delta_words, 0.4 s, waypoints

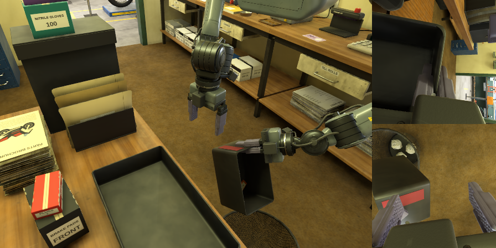R 58 454 626, 0 100 0, -70 0 71, 94. L 169 533 606, -88 36 32, -17 -86 48, 8. Base. Camera 1270, 0 59 81, 100 0 0

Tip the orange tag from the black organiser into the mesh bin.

R right 0 L left 15 up 13 near 28 tipaway 14 ccw 8 tipleft 4 close 8 B500500500
